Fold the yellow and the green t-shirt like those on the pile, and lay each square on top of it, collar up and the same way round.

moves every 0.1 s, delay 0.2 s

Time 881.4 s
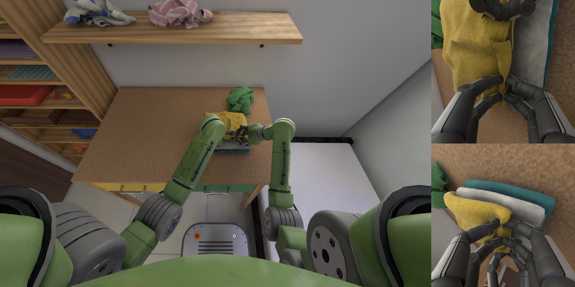C557 R529662366454577544495548412000t518490644i518506642m482505642r482495642e550638266 L498664367504588548499548412000t519509645i518494642m482493644r482508644e460622270 E500557

R504493489 L499493490r500471482
R504496488 L499494490
R504498489 L498497490
R504499491 L498499491
R502499494
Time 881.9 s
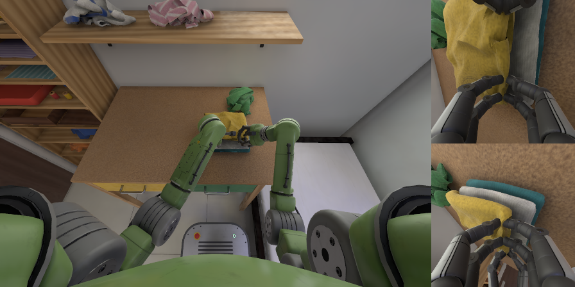C557 R531659362454577545495548412000t518490644i518506642m482505642r482495642e550638262 L498660363504588548499548412000t519509645i518494642m482493644r482508644e459621266 E500557

hold
R500500499
hold
hold
hold
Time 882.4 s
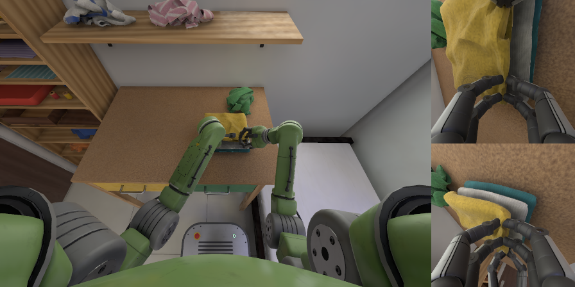C557 R532659360454577544495548412000t518490644i518506642m482505642r482495642e550638261 L498660361504588548499548412000t519509645i518494642m482493644r482508644e458621265 E500557

hold
R500499498 L499498498
hold
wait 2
R501500495 L499500496
R502500491 L499501492
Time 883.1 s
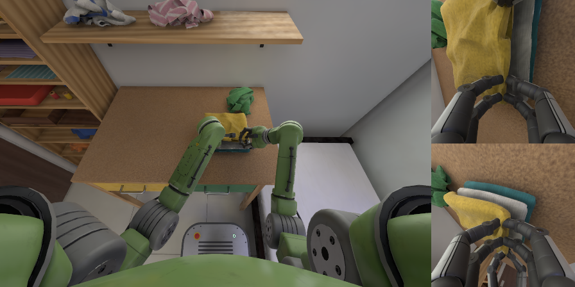C557 R532659360454577544495548412000t518490644i518506642m482505642r482495642e550638261 L498660361504588548499548412000t519509645i518494642m482493644r482508644e458621265 E500557

R502501489 L498502489
R502502489 L498502489
R502503491 L499503490
R501504492 L499504492
R501504493 L499504494
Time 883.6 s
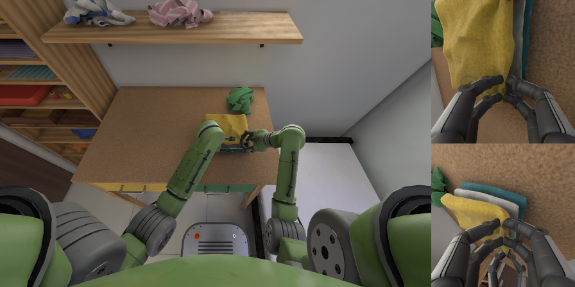C557 R534660355454577545495548412000t518490644i518506642m482505642r482495642e549639257 L497661357504588548499548412000t519509645i518494642m482493644r482508644e457622261 E500557

R500504494 L499504494
hold
hold
hold
L500500499
